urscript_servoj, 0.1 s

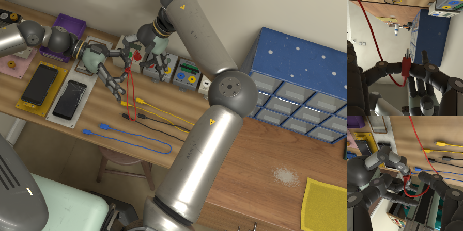R joints 106 16 -110 68 -67 47 -122, 592 -23 215, -25 42 -87, -6 -90 -42, 40, tips 0 -30 145, 23 103 129, 0 28 146, -23 103 129. L joints 59 43 -72 93 -33 32 -39, 557 -14 174, -1 -97 -26, 100 -1 -1, 6, tips 0 14 127, 23 -84 143, 0 -10 130, -23 -78 145. Torso joints 742. Base. Camera 76 -232 1126, 38 4 -92, 31 -95 9
servoj([1.8459, 0.2877, -1.9182, 1.1831, -1.1763, 0.8142, -2.1271]) # right
rq_move(174) # right
set_thumb([0.000, -0.030, 0.145]) # right
set_index([0.023, 0.103, 0.129]) # right
set_middle([0.000, 0.028, 0.146]) # right
set_ring([-0.023, 0.103, 0.129]) # right
servoj([1.0362, 0.7552, -1.2636, 1.6218, -0.5693, 0.5632, -0.6727]) # left
rq_move(244) # left
set_thumb([0.000, 0.014, 0.127]) # left
set_index([0.023, -0.084, 0.143]) # left
set_middle([0.000, -0.010, 0.130]) # left
set_ring([-0.023, -0.078, 0.145]) # left
set_torso([0.742])
set_base([0.000, 0.000, 0.0000])

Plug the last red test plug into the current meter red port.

servoj([1.8502, 0.2666, -1.9419, 1.1714, -1.1809, 0.8357, -2.1598]) # right
rq_move(179) # right
set_thumb([0.000, -0.028, 0.145]) # right
set_index([0.023, 0.102, 0.129]) # right
set_middle([0.000, 0.026, 0.146]) # right
set_ring([-0.023, 0.102, 0.129]) # right
servoj([1.0361, 0.7555, -1.2636, 1.6214, -0.5692, 0.5641, -0.6729]) # left
rq_move(255) # left
set_thumb([0.000, 0.003, 0.121]) # left
set_index([0.023, -0.089, 0.140]) # left
set_middle([0.000, 0.009, 0.118]) # left
set_ring([-0.023, -0.077, 0.146]) # left
